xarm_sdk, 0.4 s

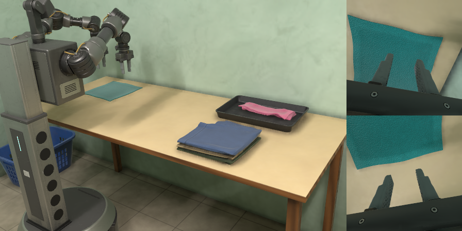R 606 -27 149, 0 0 -100, 100 -9 0, 42. L 625 208 149, 0 0 -100, 100 -9 0, 40. Base. Camera -1057 -1583 797, 74 54 -39, 57 -82 -6
right.set_servo_cartesian([606.1, -27.1, 148.6, -179.8, 0.0, 85.0])
right.set_gripper_position(325)
left.set_servo_cartesian([624.6, 208.2, 148.9, -179.8, -0.1, 84.9])
left.set_gripper_position(308)
base.move(0.0, 0.0, 0.0)

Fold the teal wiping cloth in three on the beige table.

right.set_servo_cartesian([619.7, -18.8, 99.2, -179.7, 0.0, 85.4])
left.set_servo_cartesian([636.7, 209.3, 99.4, -180.0, 0.0, 85.3])
base.move(0.1, 0.0, 0.0)
